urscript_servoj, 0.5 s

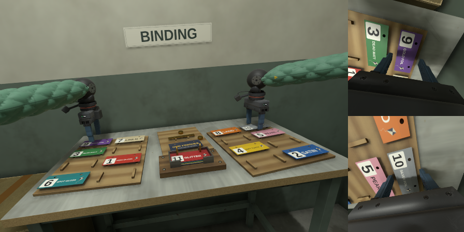R joints 119 64 -123 104 -80 81 -45, 746 -456 31, 0 0 -100, 99 -16 0, 69. L joints 97 35 -94 73 95 -91 -70, 960 246 53, 0 0 -100, 96 -30 0, 69. Torso joints 454. Camera 201 147 331, 89 -33 -30, -37 -93 -7
servoj([2.0826, 1.1134, -2.1417, 1.8170, -1.3912, 1.4116, -0.7820]) # right
rq_move(94) # right
servoj([1.6862, 0.6106, -1.6385, 1.2676, 1.6576, -1.5916, -1.2161]) # left
rq_move(94) # left
set_torso([0.454])

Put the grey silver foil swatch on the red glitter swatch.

servoj([2.0679, 1.1141, -2.1413, 1.8168, -1.3973, 1.4009, -0.7908]) # right
rq_move(134) # right
